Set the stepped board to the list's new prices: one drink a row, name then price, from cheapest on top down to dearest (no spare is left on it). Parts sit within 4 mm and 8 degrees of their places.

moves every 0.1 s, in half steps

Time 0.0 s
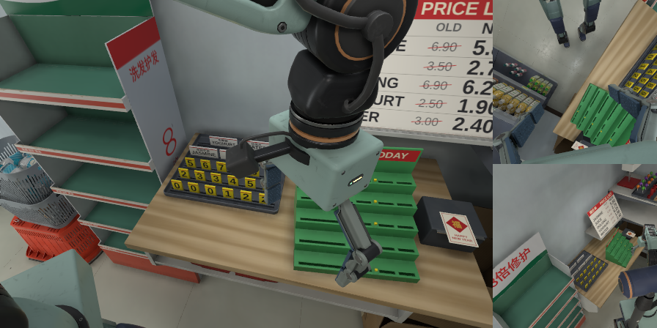C543 R514582301499600500447500585138e434482283

hold
B505500500
B518499500
B534498500
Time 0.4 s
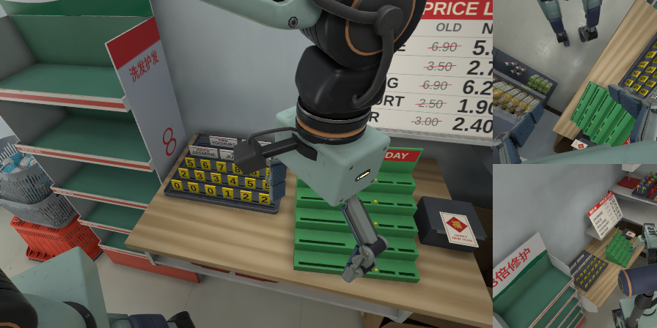C543 R518582303500600500447500585138e436482284

B545497500
B548497500
B543498500
B531499500
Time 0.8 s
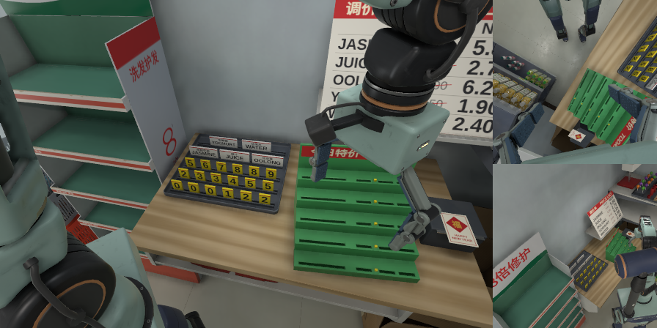C543 R536582313499600500447500585138e453482294

B513499500
hold
hold
hold
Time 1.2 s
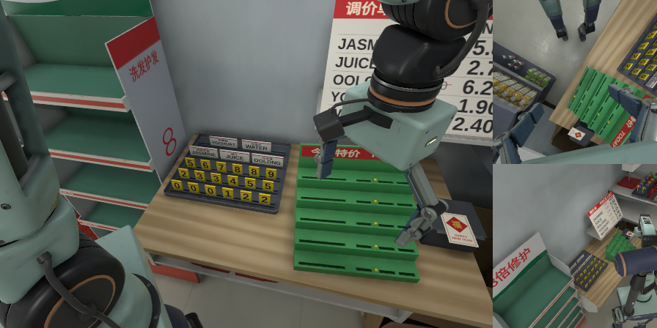C543 R536582314499600500447500585138e456483295

hold
hold
hold
R497502508500496500460
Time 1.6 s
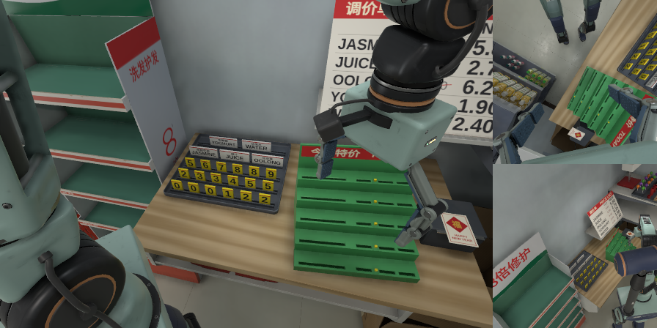C543 R536582314499600500447500585138e456482295

R492506519500492500460
R480510535500484500460
R472512551500476500460
R463518571500470500460
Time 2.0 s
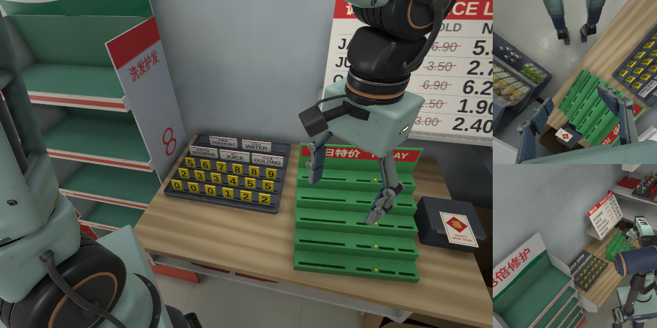C543 R532585323499600500435500576093e455482296

R457522587500462500460
R452524593500458500460
R450526597502458501460
R449526598502456501469
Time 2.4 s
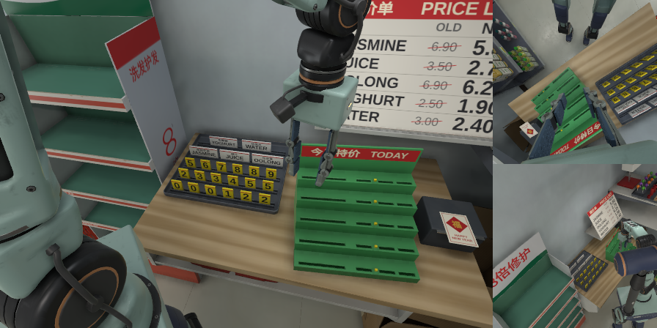C543 R521590344499600499414500552035e455483300

R450526597503456499500
R450526597503456499500
R450524597502456501500
R450524600502456501500
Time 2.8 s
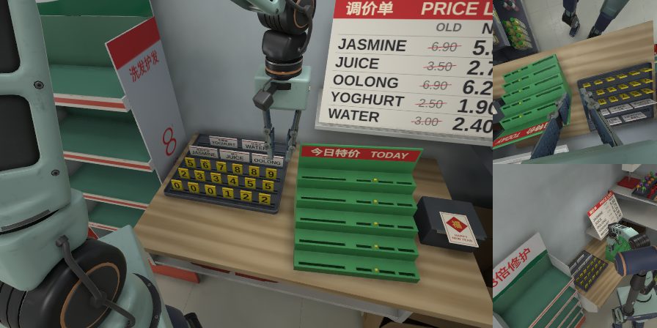C543 R510596365499600499402499520026e455485309

R452526598503458499500e497518554
R450526597503458499500
R448524596500458500500
R449526598500456500500
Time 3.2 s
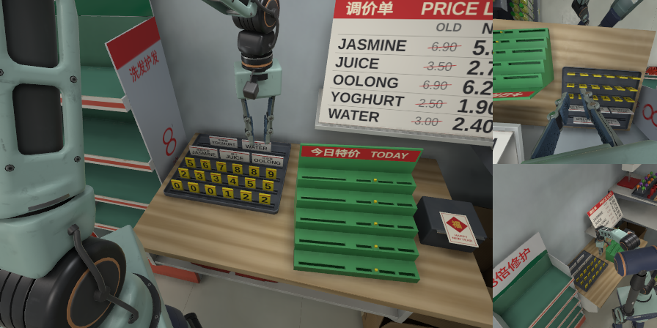C543 R499601387500600499401499487026e455490322

R450526597503456499500
R450526597503456499500
R450524597503456499500
R452526598502458501500
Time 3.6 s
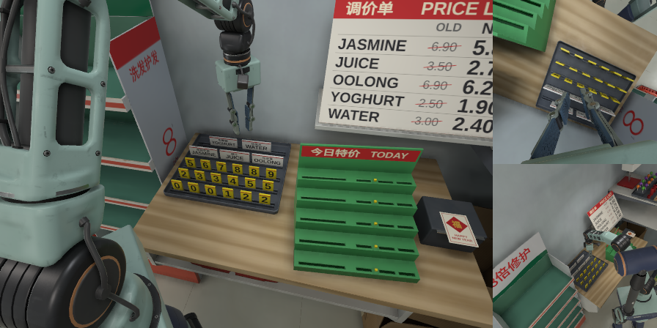C543 R488607408500600499411499455026e455498335

R450526597502458501500
R451528595503456499500e494554561
R451532595503456499500e491560562
R452538593503458499500
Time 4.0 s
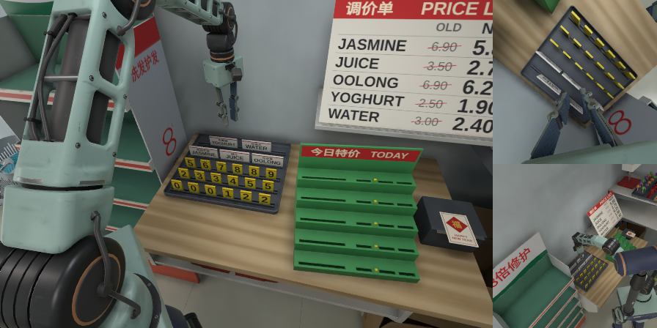C543 R478614429500600499430499428026e455511349

R456546591503458499500
R461558580503458499500
R465568571503458499500
R475570553503464499500
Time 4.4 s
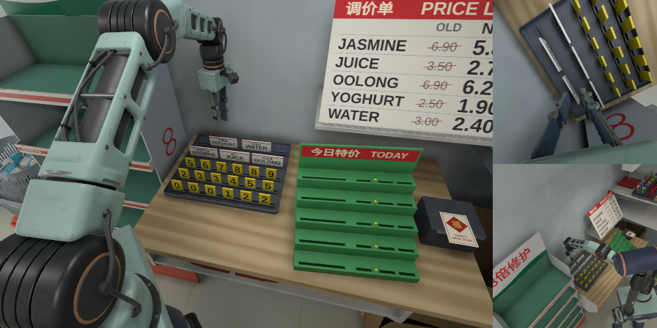C543 R469627446500600499456499410026e454530362

R482568536502470501500
R491558520503474499500
R498546510503480499500
R498528506503488499500
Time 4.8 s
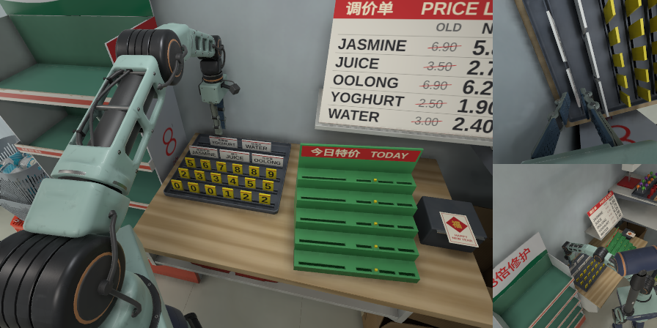C543 R467639450500600499473499404026e455542367

R501516503502494501500
R502506501502496501500
R502504501
R500504500
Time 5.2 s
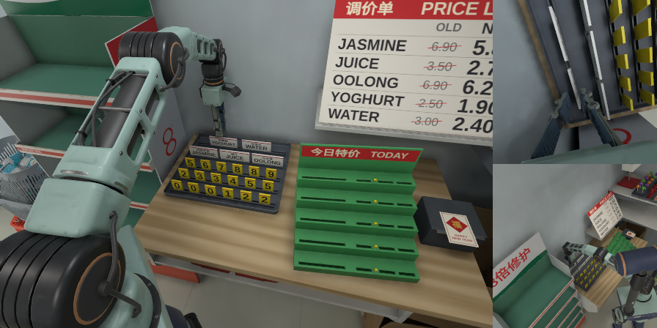C543 R467641450500600500475500403026e455543368

hold
hold
hold
R503510499
R503524499
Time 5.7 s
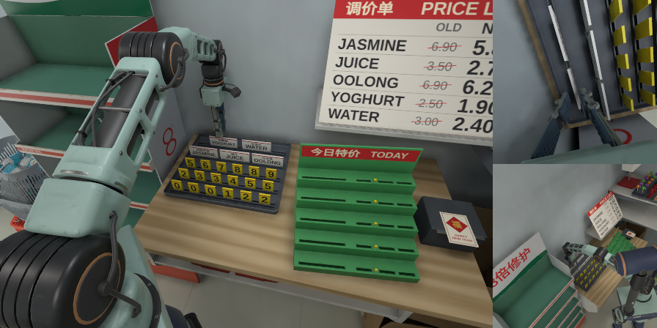C543 R467642450500600500475500403026e455543368

R504538498
R503546499
R503536499
R502520501500498500474
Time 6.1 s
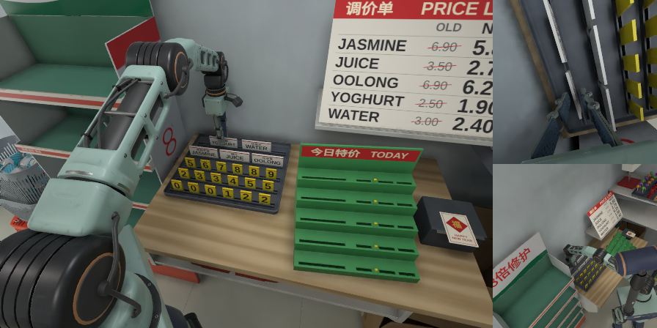C543 R468650450500600500475500403026e456548369

R500508500
R500504500
R500502500
hold
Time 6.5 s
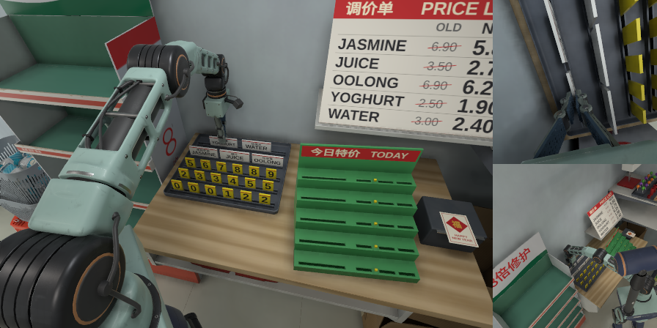C543 R468651450500600500476500403005e456549369

hold
R500488500
R501472498
R503444492
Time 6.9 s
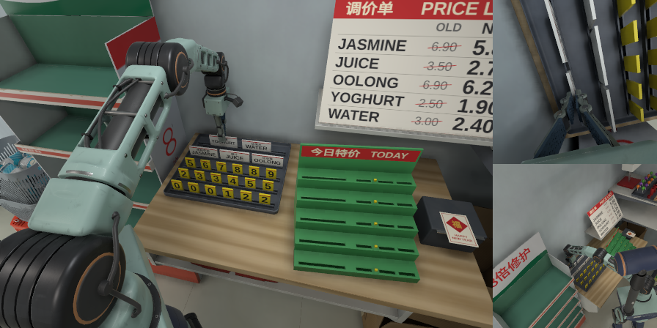C543 R468650450500600500476500403005e456547369

R506424480
R516418460
R526422438498498499500e503402453
R535434422e504402445
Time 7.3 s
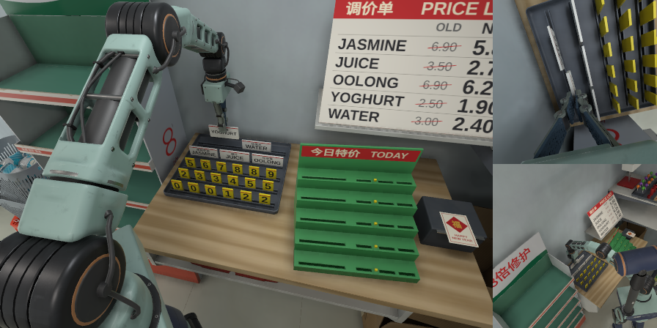C543 R472632442500600501477501403005e457528361

R536448413497498501500
R539456408497498501500
R541460406497496501500
R539462405
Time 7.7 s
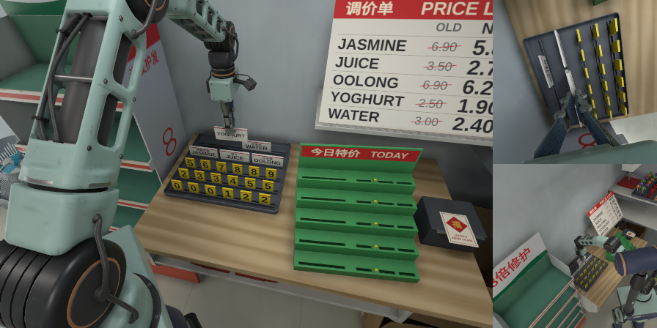C543 R480621422500600501478501402005e460509346

R542464405498498499500
R543464406498498499500
R545464407497498501500
R549466408497498501500
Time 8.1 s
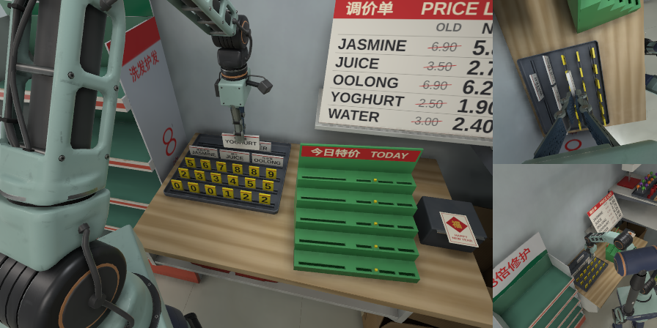C543 R489613401500600501480501402005e462497330

R554468411497496501500e499468441
R559470415
R566474419497498501500
R577480424498498499500
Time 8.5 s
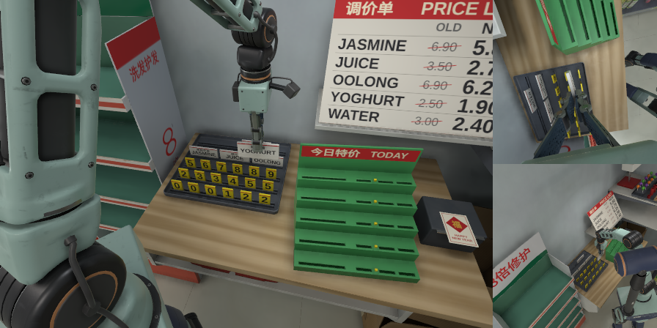C543 R502606382500600501482500402005e462490318

R584486432498498499500
R590494443498498499500
R598502454498498499500
R600508465498498499500
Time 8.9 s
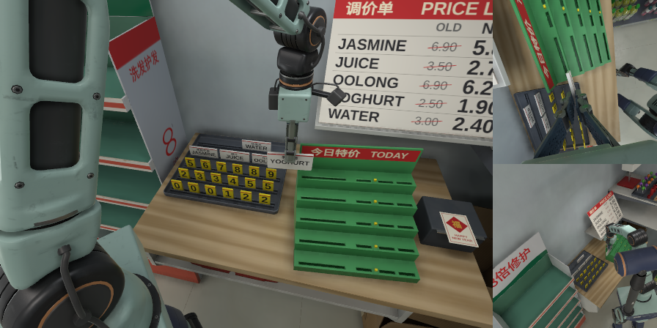C543 R522605369500600500484500401005e469491314

R596512477500498500500
R579520491500498500500
R560524505501498498500
R534518514
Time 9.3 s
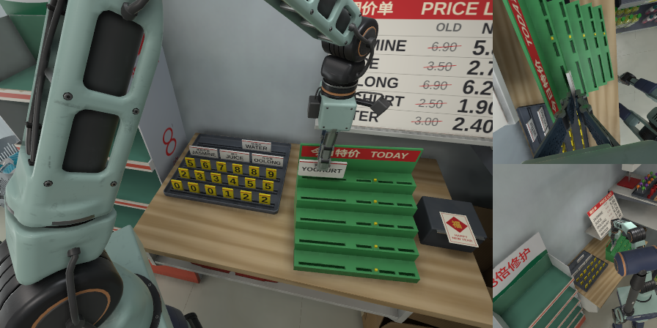C543 R539609366499600500485500401005e480497317

R514510515
R503504509
R499504504
R500504500
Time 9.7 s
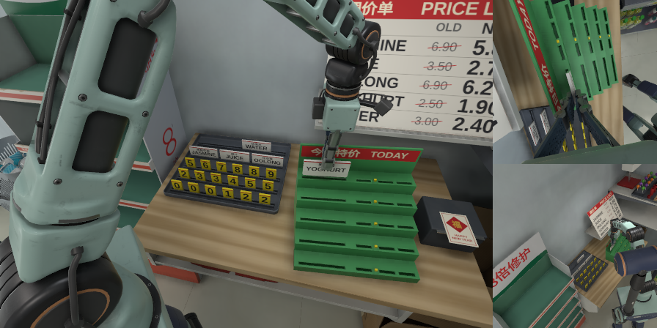C543 R541611368500600500485500401005e481498319

hold
hold
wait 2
R501506506
R502512508
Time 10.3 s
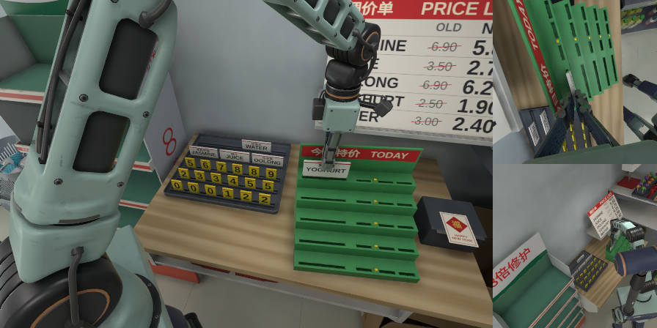C543 R541611369500600500485500401005e482499319

R503512509500498500500
R503508507
R503504502
R502502501
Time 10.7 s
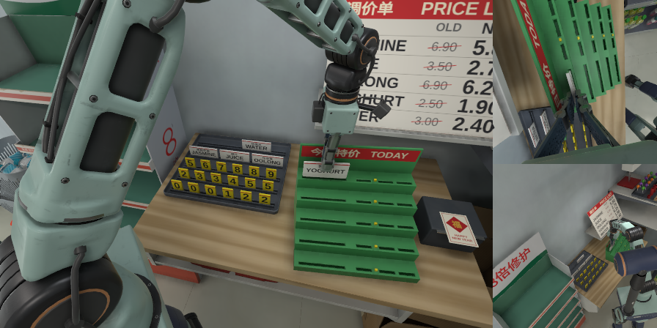C543 R542613370500600500486500401005e483500321

hold
hold
R500502500
R500504500
R500506500
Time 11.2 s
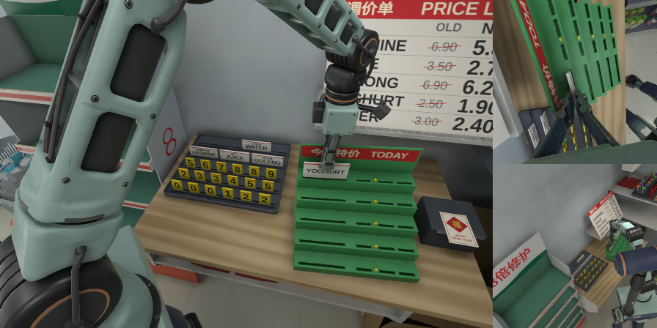C543 R542614370500600500486500401005e483500321

R500508500
R500512500
R500512500e498504510
R500512500e498502510
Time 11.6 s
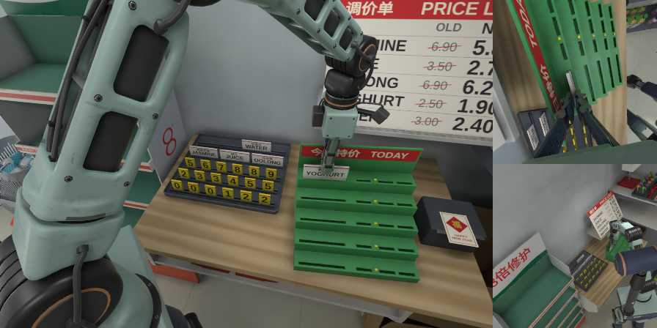C543 R542617370500600500486500401005e483501322

R500510500e501502506
R500508500e502502501
hold
hold
hold
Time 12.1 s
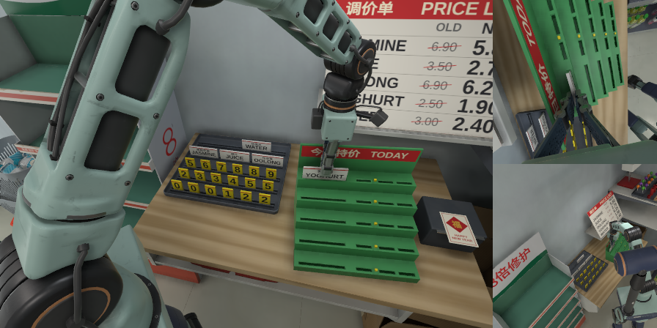C543 R542618370500600500486500401005e484502323

R500500500500500500510
R500500500500500500509
R500498500
hold
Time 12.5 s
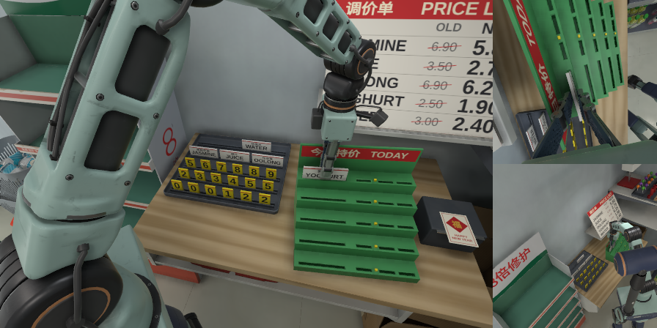C543 R542618370500600500486500401015e484501323

hold
hold
R500488500
R496472499
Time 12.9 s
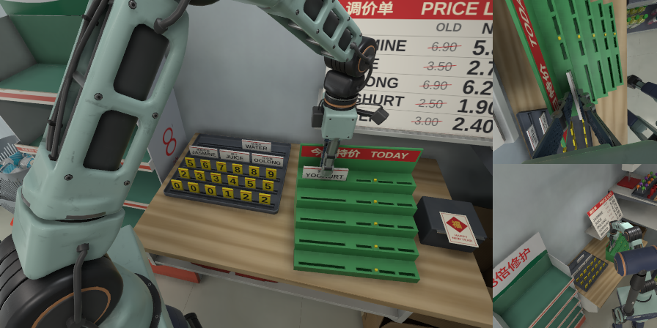C543 R542616370500600500486500401015e483501322

R484450499
R467438499500502500500
R441450498
R418474499498504499500
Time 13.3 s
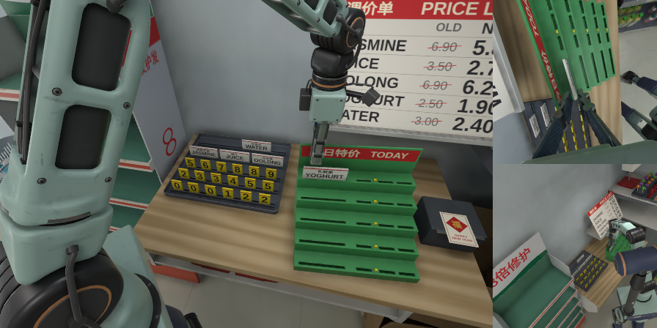C543 R532605370500600501485501401015e476495317

R402502500497504501500
R396522503499504502500
R397536509499504502500
R399544515499504502511
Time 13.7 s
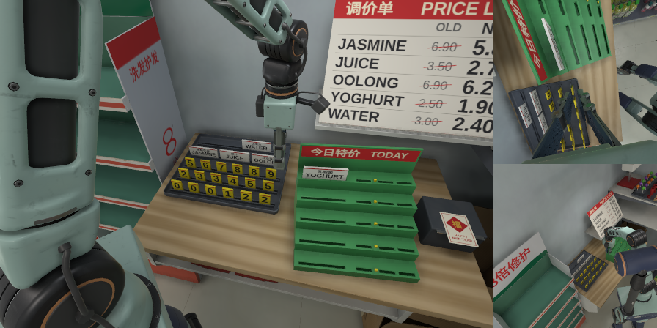C543 R510610371501600500482500402015e466490314

R404554523501504503500
R410560528502504501500
R417564532500504500500
R422566539500504500500
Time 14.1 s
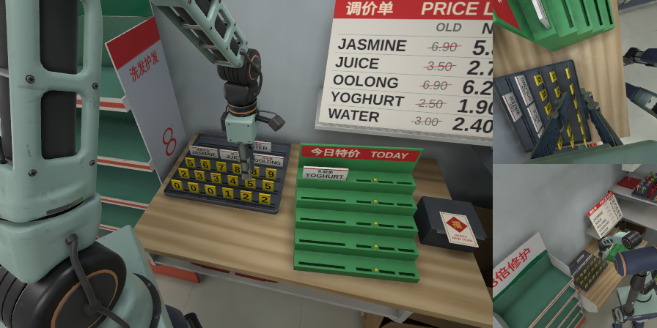C543 R490624377501600500478500402026e462491320

R426572536501504503500e486528559
R434572535501504503500
R449564528
R465554519
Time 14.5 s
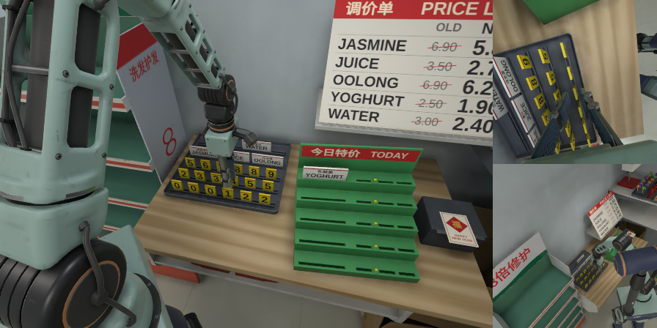C543 R478639384500600499476499403026e459498333

R482536509
R491520503
R497510501
R500506500
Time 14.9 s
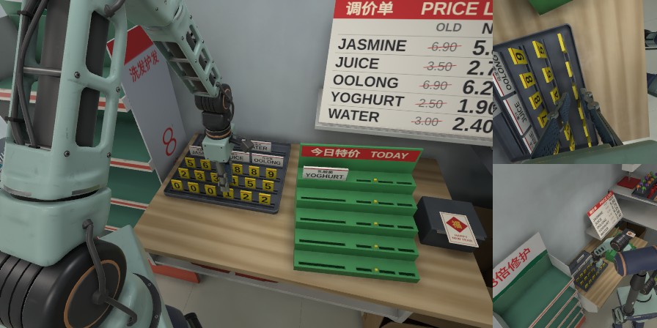C543 R476643385500600499476499403026e459501337

hold
R500502500
hold
R500500500500502500500
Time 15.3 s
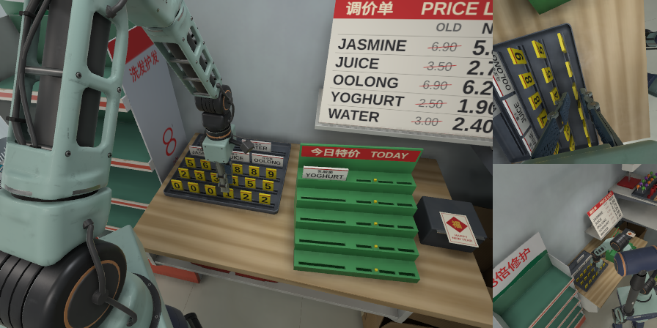C543 R476644385500600500476500403026e459501337

hold
hold
R499512497
R499522497
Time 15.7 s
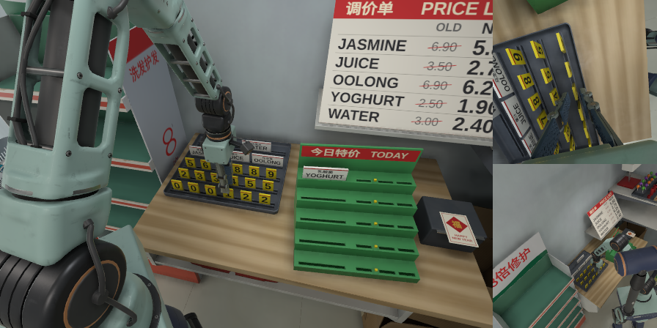C543 R476645385500600500476500403026e459502338

R499526497
R500526500
R500520500
R500512500501500498474
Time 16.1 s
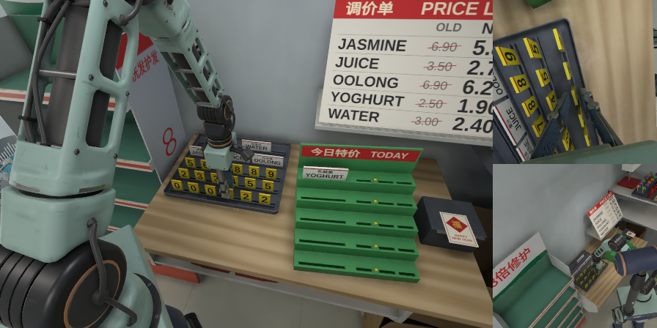C543 R476650384500600500476500403026e461505341

R500506500
R500504500
hold
hold
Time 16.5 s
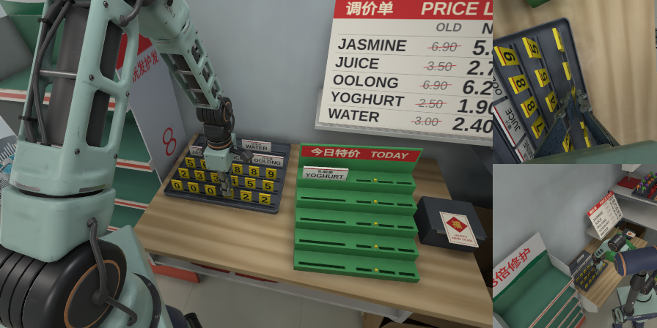C543 R476651384501600500476500403005e460505342

hold
R500488500
R501470498
R508446496
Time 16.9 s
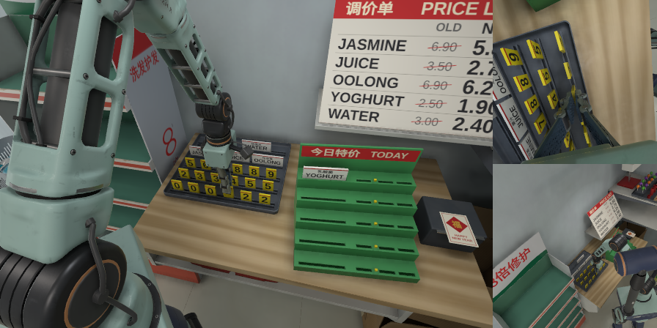C543 R476646384501600500476500403005e460503340

R517426490
R538418480
R558422469499498502500
R575432462
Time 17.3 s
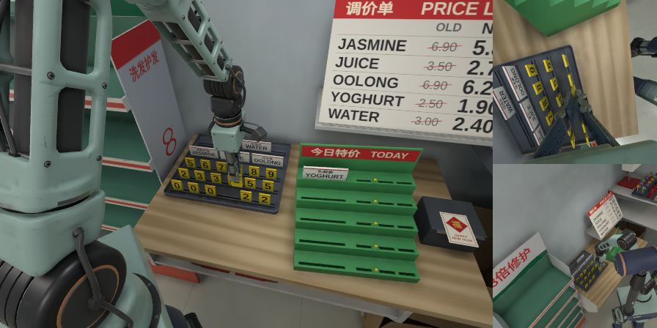C543 R486629379500600501476501403005e461494327

R583446458497496501500e514480456
R587456456498496499500e514486466
R592460455
R597464455498496499500
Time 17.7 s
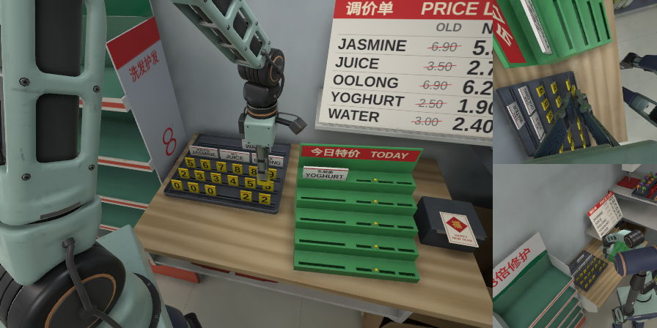C543 R505619370500600500479500402005e465491318

R596468460498496499500
R599470466
R601472470500498500500
R602476476500496500500
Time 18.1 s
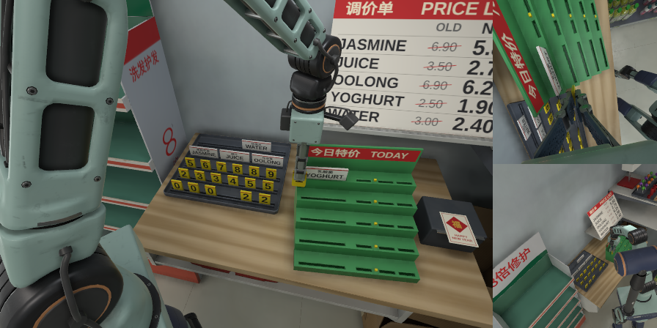C543 R527612362499600500481500402005e472492314

R604480480499496497500
R607486486499496497500
R607490494
R605494502500496500500
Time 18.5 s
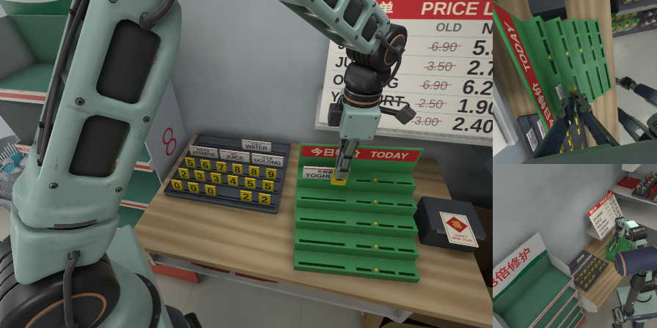C543 R550609360499600500484500401005e484498316

R599500512e556552524
R577510522501498498500
R557516527
R532512524501498496500
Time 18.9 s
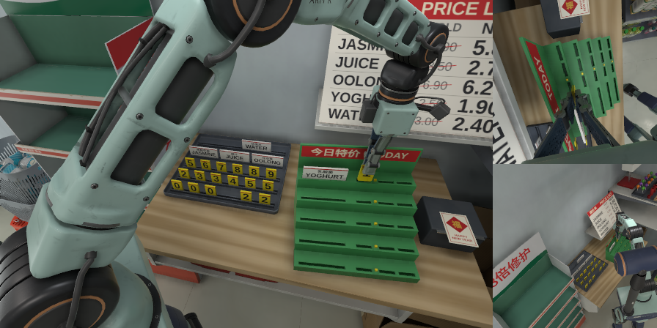C543 R566612365499600500486500401005e496510321

R514508519
R502504511
R501504503
hold
